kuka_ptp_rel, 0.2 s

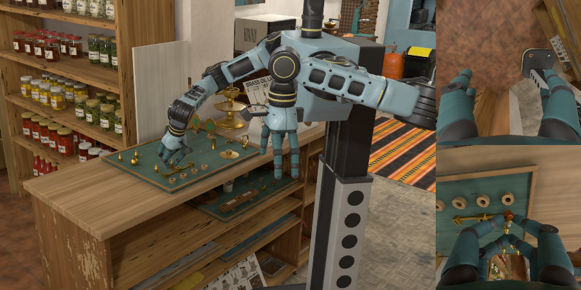R joints 57 30 -81 95 42 -95 31, 482 -155 88, 20 -30 -93, 84 55 0, 11, tips 19 -13 130, 19 14 130, -19 5 128, -19 -5 128. L joints 93 116 -74 133 -78 105 -72, 263 430 335, 0 0 -100, 0 -100 0, 112, tips 19 66 131, 19 -66 131, -19 -66 131, -19 66 131. Torso joints 783. Base. Camera 552 1350 751, -15 -92 -37, -99 16 1

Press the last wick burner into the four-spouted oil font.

R: PTP_REL {A1 0.19, A2 0.82, A3 0.32, A4 1.19, A5 0.33, A6 -0.56, A7 -0.01}
R: GRIP(0.0)
